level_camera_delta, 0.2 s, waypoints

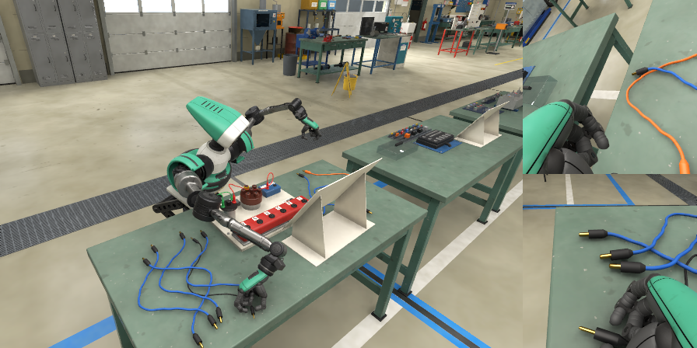R 2 920 726, 8 86 -51, -99 0 -16, 11, tips 17 29 106, 18 65 108, 6 44 74, -10 40 66, -21 39 60. L 304 725 1728, 0 100 0, -99 0 11, 16, tips 18 -25 106, 17 -68 108, 6 -44 74, -10 -40 66, -21 -39 60. Base. Camera 917, 2 48 88, 100 -4 0

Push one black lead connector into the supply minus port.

R500501499500500500501t500500501i500500500m500500500r500500499l501500500 L500500500500500500501t500500500i500500500m500500500r500500500l501500499 B500500500
